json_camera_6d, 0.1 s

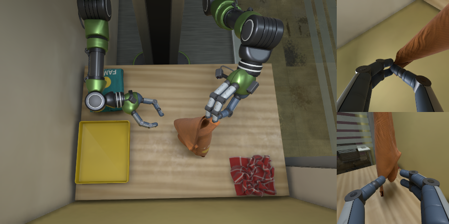R -45 26 827, 83 54 10, -50 82 -28, 31, tips 0 -25 145, 12 23 147, -12 23 146. L 119 13 558, -63 78 -4, 51 45 73, 0, tips 0 4 141, 12 -7 145, -12 -5 144. Base. Camera 1093, 1 -22 -97
{"right": {"position": [-0.045, 0.026, 0.827], "rotation": [0.235, -0.180, -0.955, -0.499, 0.821, -0.277], "gripper": 0.031, "thumb": [0.000, -0.025, 0.145], "index": [0.012, 0.023, 0.147], "middle": [-0.012, 0.023, 0.146]}, "left": {"position": [0.119, 0.013, 0.558], "rotation": [-0.586, -0.441, 0.680, 0.509, 0.453, 0.732], "gripper": 0.000, "thumb": [0.000, 0.004, 0.141], "index": [0.012, -0.007, 0.145], "middle": [-0.012, -0.005, 0.144]}, "base": [0.000, 0.000, 0.000]}

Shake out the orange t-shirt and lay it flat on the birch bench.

{"right": {"position": [-0.045, 0.026, 0.827], "rotation": [0.235, -0.180, -0.955, -0.499, 0.821, -0.277], "gripper": 0.031, "thumb": [0.000, -0.025, 0.145], "index": [0.012, 0.023, 0.147], "middle": [-0.012, 0.024, 0.146]}, "left": {"position": [0.120, 0.013, 0.557], "rotation": [-0.530, -0.433, 0.729, 0.528, 0.504, 0.684], "gripper": 0.000, "thumb": [0.000, -0.009, 0.135], "index": [0.012, 0.007, 0.138], "middle": [-0.012, 0.005, 0.139]}, "base": [0.000, 0.000, 0.000]}
